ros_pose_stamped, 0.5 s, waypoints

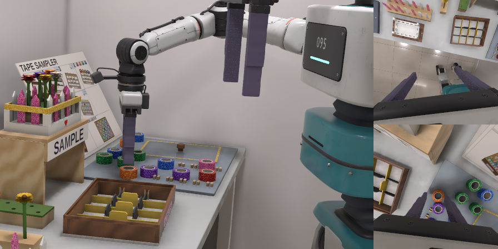R 489 -331 65, 0 1 -100, 1 -100 -1, 57. L 345 187 336, 0 0 -100, 0 -100 0, 128. Camera 557 1064 458, -15 -97 -21, -99 14 6
right_pose: {position: {x: 0.4894, y: -0.3309, z: 0.0650}, orientation: {x: -1.000, y: -0.007, z: -0.001, w: 0.003}}
right_gripper: {position: 0.0572}
left_pose: {position: {x: 0.3451, y: 0.1873, z: 0.3363}, orientation: {x: 1.000, y: 0.001, z: 0.000, w: 0.001}}
left_gripper: {position: 0.1280}

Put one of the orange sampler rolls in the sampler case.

right_pose: {position: {x: 0.4865, y: -0.3408, z: 0.0630}, orientation: {x: -1.000, y: -0.011, z: -0.002, w: 0.003}}
left_pose: {position: {x: 0.3453, y: 0.1875, z: 0.3364}, orientation: {x: 1.000, y: 0.001, z: 0.000, w: 0.000}}
